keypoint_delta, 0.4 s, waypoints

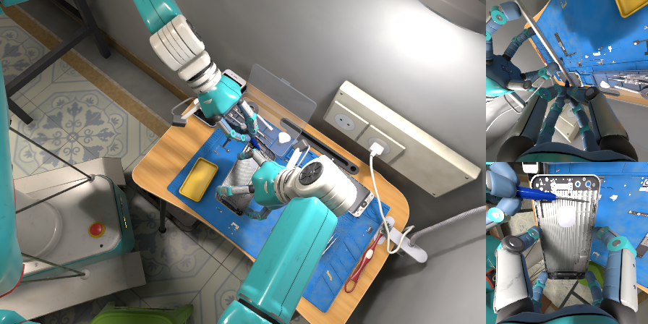R 37 655 207, -50 82 28, 15 40 -90, 96, tips 0 -55 124, 53 0 124, 0 54 123, -56 0 124. L 37 620 303, 58 69 -43, -71 69 15, 4, tips 0 8 123, 9 0 123, 0 -9 123, -10 0 124. Base. Camera 785, 4 93 36, 100 -5 0

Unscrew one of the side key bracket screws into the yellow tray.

R500500500502506486498494513t500516500i473500497m500471497r529500498 L501501500503497499497503500t500492496i488503494m500511494r513503493 B500500500
